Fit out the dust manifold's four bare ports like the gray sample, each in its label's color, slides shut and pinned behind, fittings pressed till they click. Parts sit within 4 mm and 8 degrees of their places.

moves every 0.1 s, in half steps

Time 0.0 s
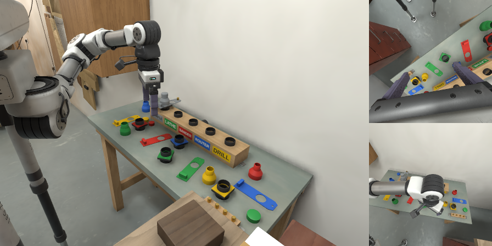C529 R476584421500600501465500594110e406549473

hold
R502508504500496500500
R503520512500488500500
R508544523500476500500
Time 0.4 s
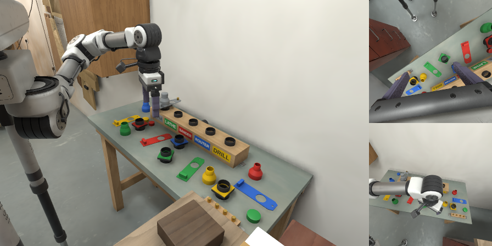C529 R477587423500600501459500591110e405549473

R515572537500462500500
R518592549500448500500
R522602558500438500470
R522606563500434500500
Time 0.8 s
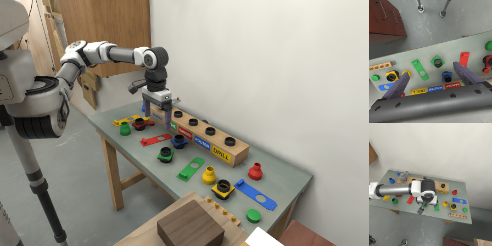C529 R481607434500600500427500568110e401555475

R525606564499434498500
R523606560501438497500
R520608554502444499500
R516604541502458499500
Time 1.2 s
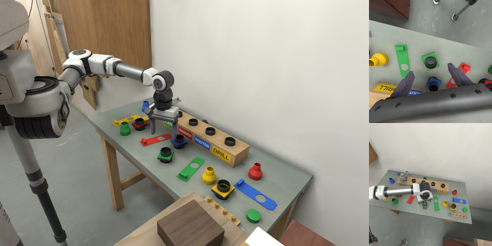C529 R485630446500600500405500531080e400563477

R510596526500472500500
R504574514500486500500
R502548505
R503524501501500497500
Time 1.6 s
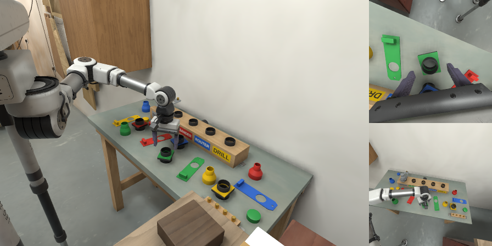C529 R486645449500600500402500522080e402571478

R500510500
hold
hold
hold
R502506499
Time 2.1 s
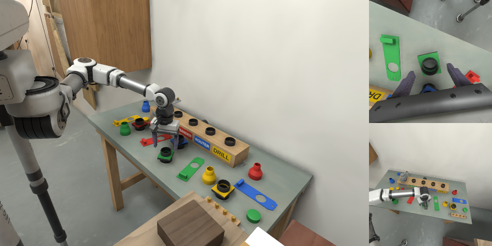C529 R486645449501600501402500522080e401572478

R502514499
R501528497
R501540497500498500500
R502546499
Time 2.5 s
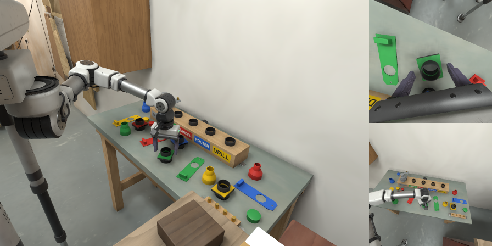C529 R487652448501600501402500521080e403575478

R500544500
R500532500
R500520500
R500510500
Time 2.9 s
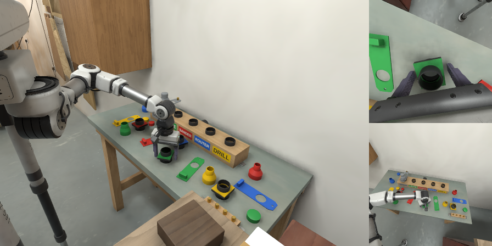C529 R487658448501600501402500521080e404578478

hold
hold
R500498500500500500466
hold
hold
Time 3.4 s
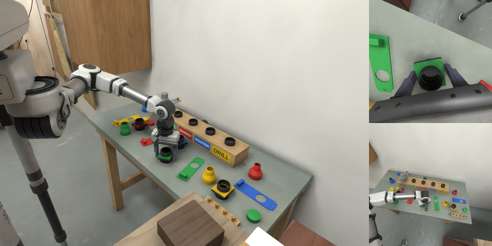C529 R487658448501600501402500521064e404578478

hold
hold
hold
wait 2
R502484514500494500500
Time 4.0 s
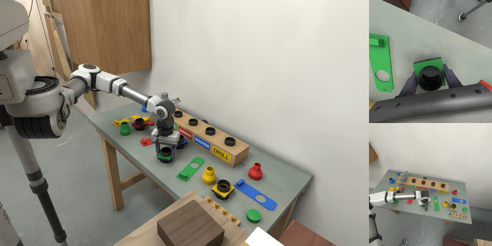C529 R487658448500600501402500521057e404578478

R506464532500488500500
R508436562500476500500
R512412589500466500500
R516400613500456500500
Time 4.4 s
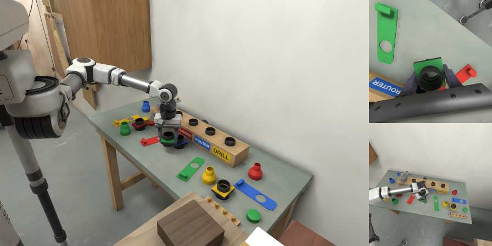C529 R489643464500600501400500500057e400572478

R520404627500450500500
R521428633500448500500
R522458635500446500500
R520482636501446502500
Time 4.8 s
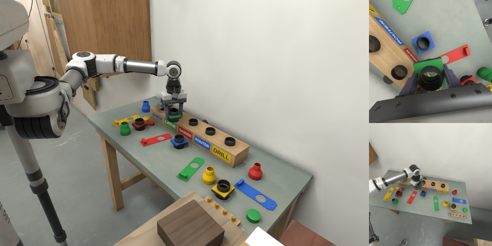C529 R493629492500600499408500462057e403566477

R520498631503448501500
R518508621502454499500
R515512605502460499500
R512514574502472499500
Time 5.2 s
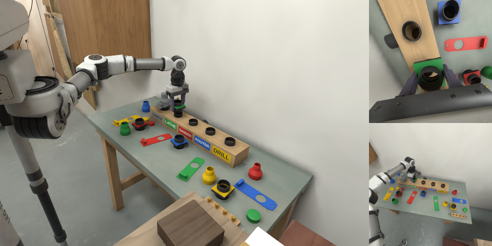C529 R496630516500600499425499434057e414568477

R507514545503482501500
R504510523
R503506507
R500504500502500499500
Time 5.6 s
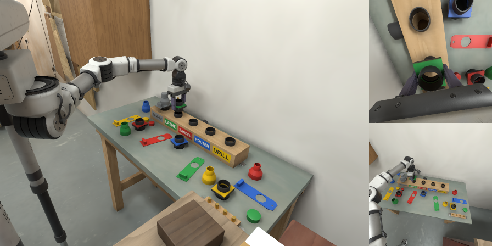C529 R497632520500600500429500430057e418570477

hold
hold
hold
R502514499
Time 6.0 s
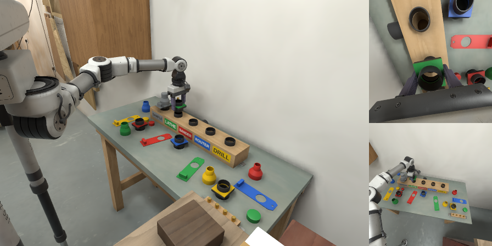C529 R497632520500600501429500430057e417570477

R503526497
R501528497
R500522500
R500524500
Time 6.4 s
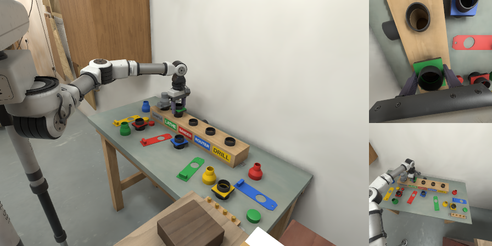C529 R497638520500600501429500430057e418572477

R500532500
R500536500
R502536499
R502540499
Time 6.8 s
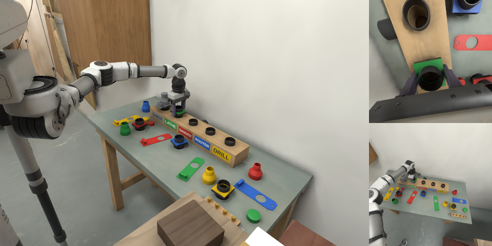C529 R497641520500600501429500430057e418575477

R502546499
hold
hold
R502524499
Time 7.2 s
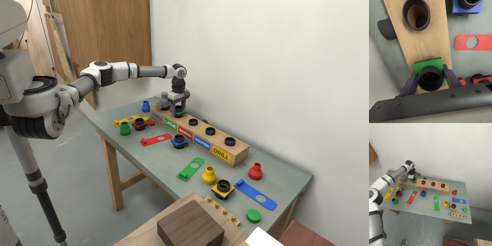C529 R497641520500600501429501430057e418575477

R500506500498500501510
R500500500500500500508
hold
hold
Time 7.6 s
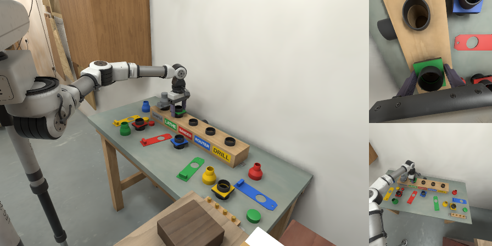C529 R497641520500600501428501430065e417574477

hold
hold
R500490500498500501515
R500480500
R500462500
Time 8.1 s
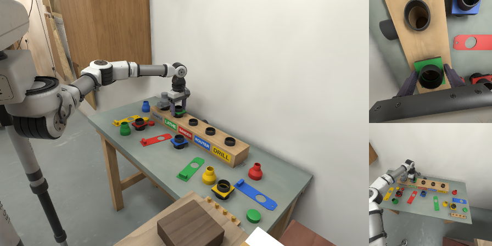C529 R497639520500600500429500430065e418573477

R497450499500496500500
R483440497500484500500
R464440494500470500500
R438450493500446500500
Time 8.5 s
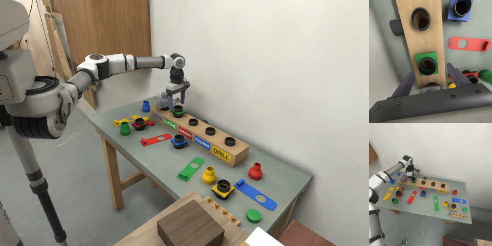C529 R494627520500600501437501422080e413567477

R414466489500424500500
R397482485498410501500
R388496485498402501500
R386516486498396501500
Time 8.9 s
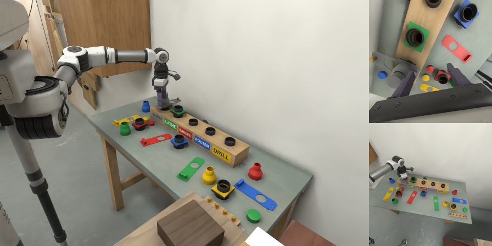C529 R473622517500600501495501400080e392560475

R386534486498398501500e397494477
R397556485497408499500e406510477
R413572487499420498500e425518479
R439578491500442500500e450526487
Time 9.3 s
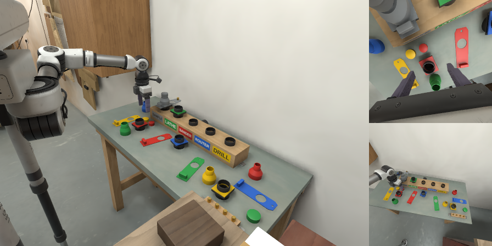C529 R451633514500600501560501420080e372560470

R463572495498466501500e473526495
R482554499498484501500e489524500
R494534501e499516503
R500514500
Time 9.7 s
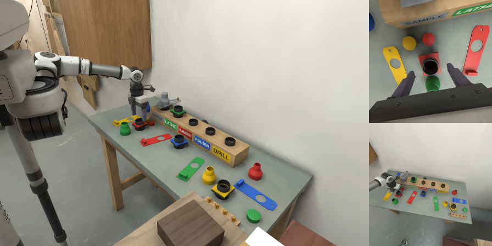C529 R446645514500600500572500431080e369565470

hold
hold
hold
R500512500
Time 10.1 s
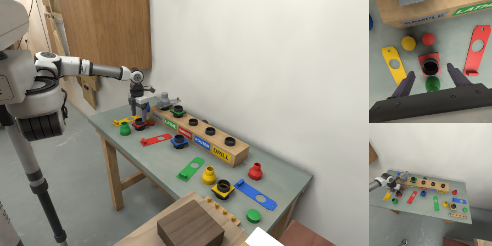C529 R446646514500600500572500430080e369565470

R500526500
R502546499
R503556501
R500548500
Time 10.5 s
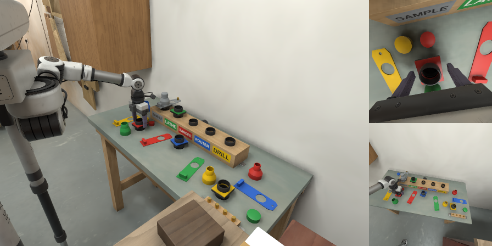C529 R446656513500600500572500430080e370570471

R500532500502500499500
R500516500
hold
hold
R500500500500500500466
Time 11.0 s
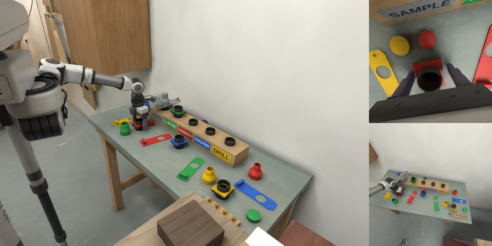C529 R446659513500600501572501430080e370572471

hold
hold
hold
hold
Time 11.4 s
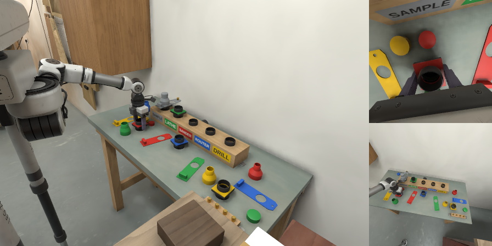C529 R446659513500600501572501430057e370572472

hold
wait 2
R513484499500510500500
R531464495500522500500
R560434488501540502500
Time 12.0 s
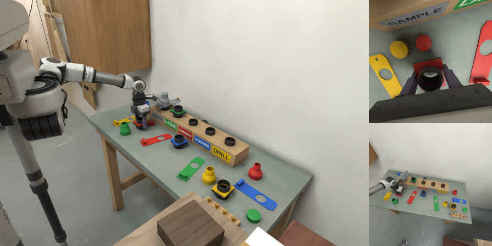C529 R449655513500600501566501425057e372571472

R588410482501556502500
R613396477500572500500
R627396475500580500500
R633412474500584500500
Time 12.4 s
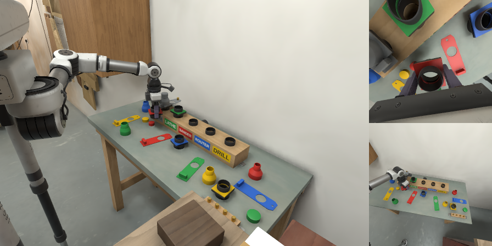C529 R471634508500600501522501402057e388563475

R633432474500586500500
R633466474500586500500
R631492474500584500500
R619514477502576499500
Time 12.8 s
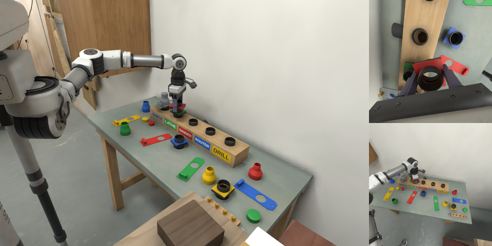C529 R500625503499600500460500408057e414563476

R601524480501566497500
R571528487501548497500
R543528494502530499500
R519522498
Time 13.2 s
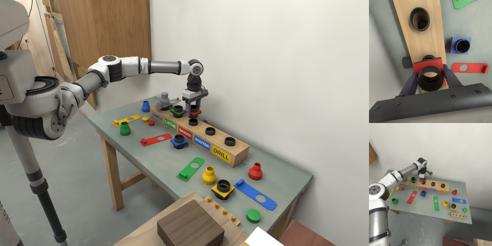C529 R516631499500600501429500429057e430568474

R506514499500504500500
hold
hold
hold
R498512501
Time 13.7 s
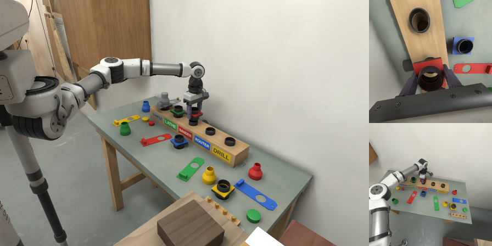C529 R517633499500600501428500431057e431569474

R500524500
R500526500
R500522500
R500526500
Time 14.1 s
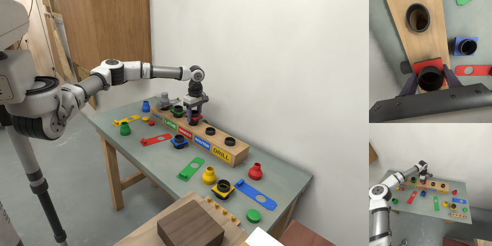C529 R517638499500600500428500431057e431572474

R500532500
R500536500
R500536500
R500542500
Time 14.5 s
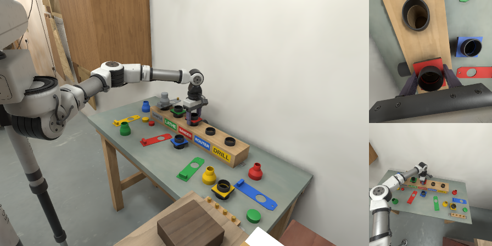C529 R517641499500600501428501431057e431574474

R500546500498500501500
hold
hold
R500524500
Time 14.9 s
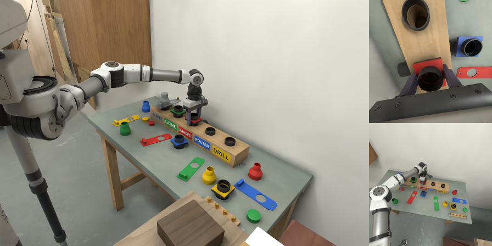C529 R517641499501600500428501431057e431574474

R498506501500500500510
R498500501500500500508
hold
hold
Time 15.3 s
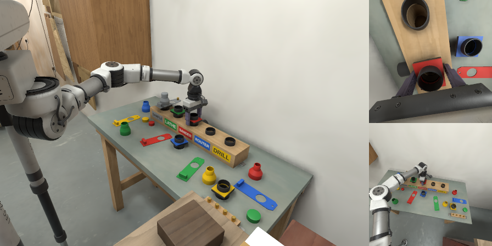C529 R517641500500600500428501431067e430574474

hold
hold
hold
hold
R500484500500500500515
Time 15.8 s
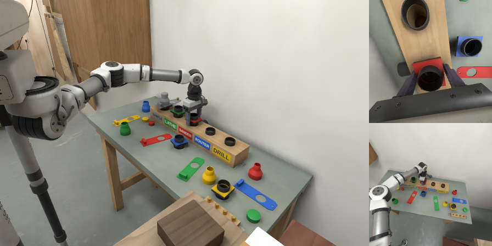C529 R517641500500600500428501431065e430574474

R500464500
R499438498500496500500
R496424495500492500500
R490438483500476500500
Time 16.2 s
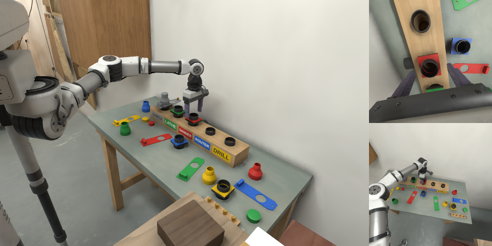C529 R516628499501600501431501427080e429568474

R480464472500454500500
R469488457500430500500
R461502443498412501500
R456516437498400501500
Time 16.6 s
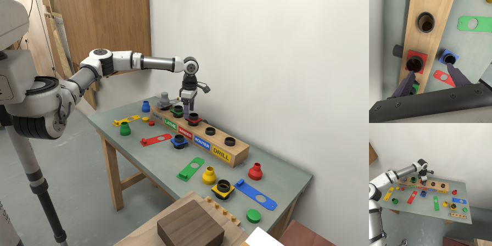C529 R510625489501600501480501402080e421562475

R458532436498398501500
R460550441498406501500
R466564450498418501500
R475568463498440501500
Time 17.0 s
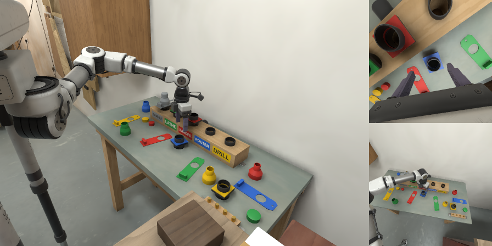C529 R502637477500600501543501410080e413560476

R486562478498464501500
R493544490498482501500
R498528496500494500500
hold
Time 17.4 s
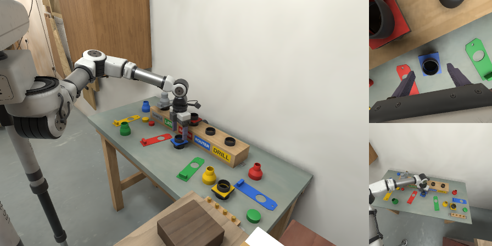C529 R500645475500600501553501416080e413564476

R500504500
hold
hold
R503510501
R503524501
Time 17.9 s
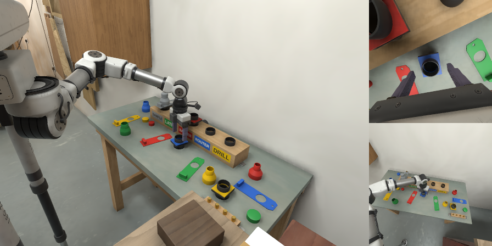C529 R501647475500600501553501415080e413564477

R500544500500502500500
R500556500
R500550500
R500534500
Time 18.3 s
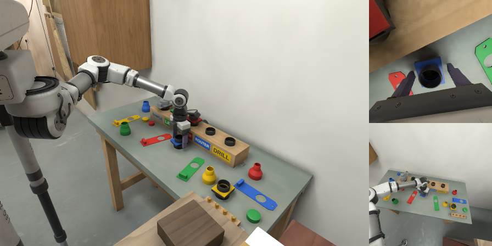C529 R501657475500600501552501415080e414570477

R500516500
R500504500
hold
R500500500500500500466
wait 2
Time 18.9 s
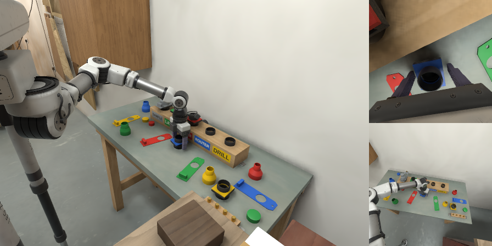C529 R501658475500600501552501415080e415571477

hold
hold
hold
hold
hold
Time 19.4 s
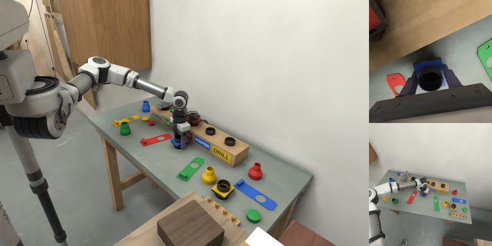C529 R501658475500600501552501415057e415571477

R500484500
R503464501500502500500
R514434502500514500500
R525410502500528500500
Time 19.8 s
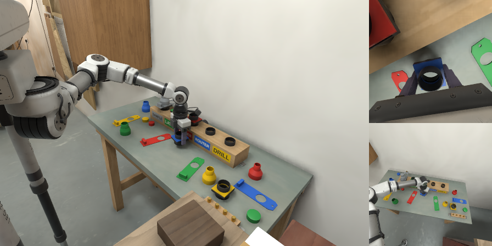C529 R502651475500600501549501413057e415567477

R546398505500548500500
R562404507500566500500
R574432508501578502500
R578460508501582502500
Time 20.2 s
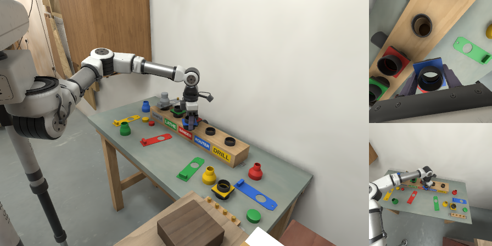C529 R514632476500600501506501400057e424561474

R580484507500584500500
R580496507499584498500
R572504509502578499500
R562508507502566499500
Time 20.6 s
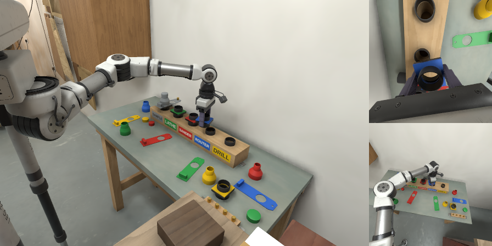C529 R531630478499600500448500414057e441566469

R544512504502548499500
R528512503500530500500
R512510503500514500500
hold
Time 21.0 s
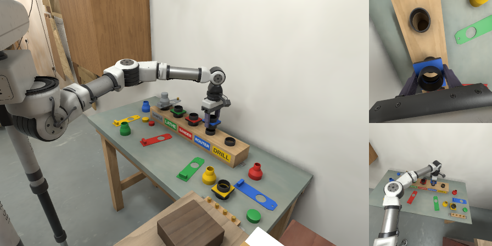C529 R537632479499600501429500430057e448569466

R500502500
hold
hold
R500512500
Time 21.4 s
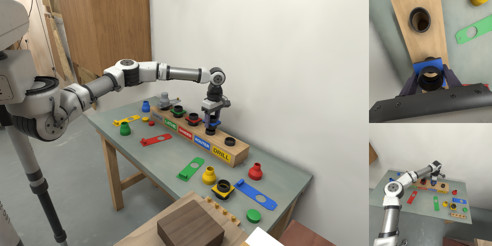C529 R537633479499600501429500430057e448569466

R500524500499502498500
R500526500
R500522500
R499524498
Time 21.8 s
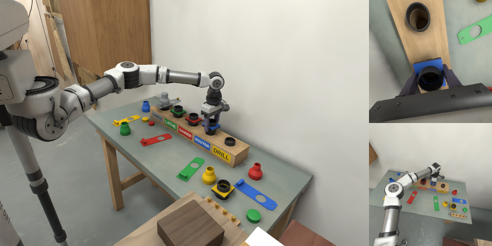C529 R537638479500600500428500431057e448572467

R500532500
R500536500
R500536500
R502540499
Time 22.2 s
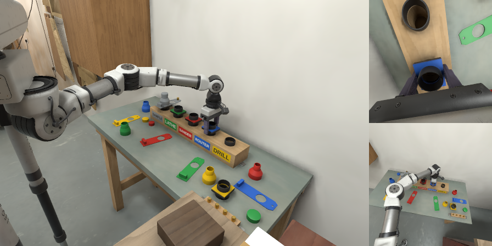C529 R537641479500600501428500431057e448574466

R502544499
R502546499
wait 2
R500524500
R500506500500500500510
